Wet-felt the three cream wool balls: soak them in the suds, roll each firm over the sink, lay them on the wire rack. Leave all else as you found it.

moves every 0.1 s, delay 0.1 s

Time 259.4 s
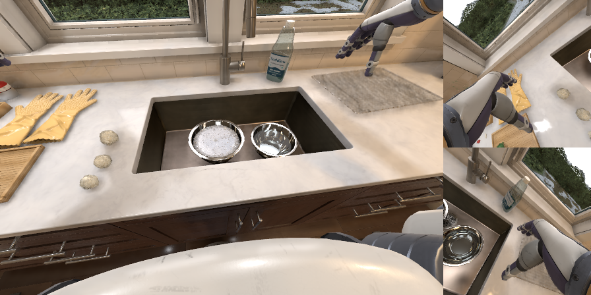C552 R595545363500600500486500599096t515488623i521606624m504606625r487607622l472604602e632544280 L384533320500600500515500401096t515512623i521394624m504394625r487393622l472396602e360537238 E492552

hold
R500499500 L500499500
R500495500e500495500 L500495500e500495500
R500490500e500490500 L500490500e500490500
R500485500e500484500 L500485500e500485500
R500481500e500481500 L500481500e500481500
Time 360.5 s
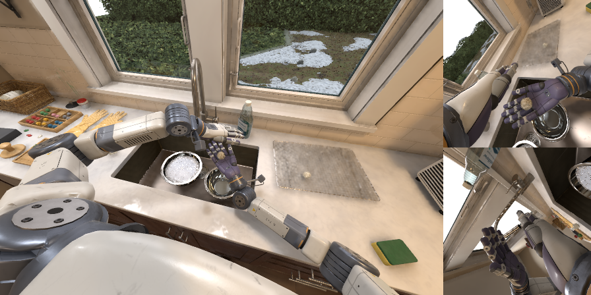C549 R503605349478412541458547577029t556604574i527643597m504653602r482645598l460623585e580622254 L499609346508600504412509453029t556396575i527357597m504347602r482355598l460377586e393579313 E522548

L501492503
L499497500
hold
hold
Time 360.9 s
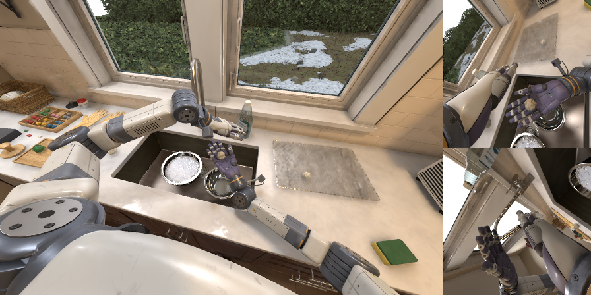C549 R503605349477412541458547577029t556604574i527643597m504653602r482645598l460623585e580622254 L500606347500600500412500452029t556396575i527357597m504347602r482355598l460377586e400578319 E522548

hold
hold
Ll499498497
Lt504502501i499502502
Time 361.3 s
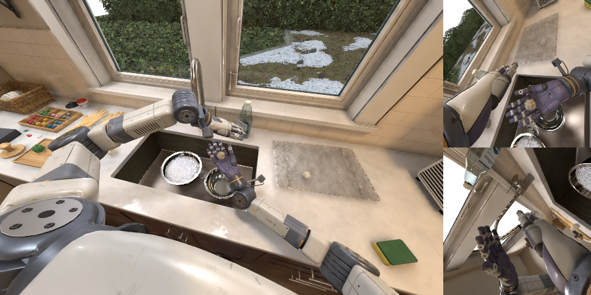C549 R503605349477412541458547577029t556604574i527643597m504653602r482645598l460623585e580622254 L500606347501600500412500452029t556396575i527357597m504347602r482355598l460377586e400578319 E522548

Lt519521513i498511511m500507507r501503503
Lt520550532i496521519m500520516r502510510l502502503
Lt495578544i496529521m500533518r504525519l506509510
Lt452590537i497521514m500534514r504527517l509512512
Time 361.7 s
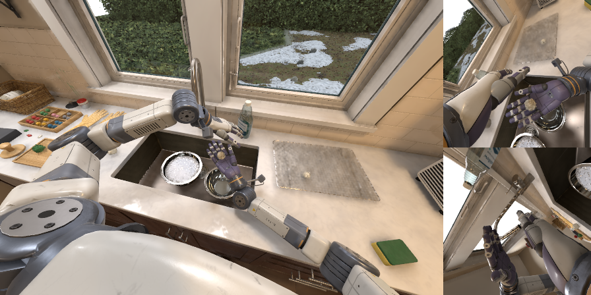C549 R503605349477412541458547577029t556604574i527643597m504653602r482645598l460623585e580622254 L500606347501600500412500452047t576429596i524372612m504361614r484362605l461378587e400578319 E522548

Lt443568518i498517509m500525508r503519511l509512511
Lt458537503m500513503r501515506
Lt482516497l503505504
Lt493506498l501503502
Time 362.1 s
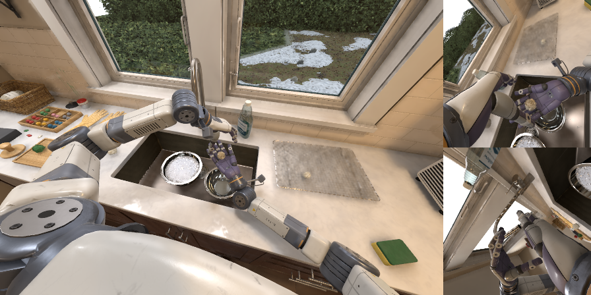C549 R503605349477412541458547577029t556604574i527643597m504653602r482645598l460623585e580622254 L500606347501600500412500452096t519508624i521393624m504392625r487390621l470392600e400578319 E522548

Ll501503502
L500501500t498490501i500513501m500509500r500509500l501508505
L499505499500501501500t499489501i500516501m500512500r500512500l501510505
L499508498t500486500i500514500m500512500r500511500l501508504
